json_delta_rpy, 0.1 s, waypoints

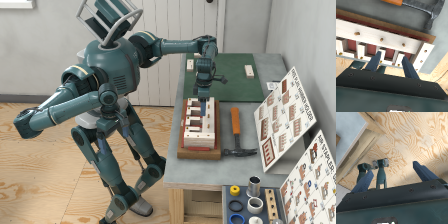R 344 -338 1042, 0 0 -100, 0 -100 0, 110. L 478 71 1009, 0 -1 -100, 51 -86 1, 58. Base. Camera 1142 -1074 1899, -49 66 -56, 81 58 -3

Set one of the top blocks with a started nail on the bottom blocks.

{"right": {"position": {"x": 0.1, "y": -0.2, "z": 0.0}}, "left": {"position": {"x": -42.7, "y": 94.2, "z": -0.2}, "rotation": {"roll": 0.4, "pitch": 0.4, "yaw": -0.7}}, "base": {"forward": 0.2, "left": 0.2, "turn_left": 0.0}}
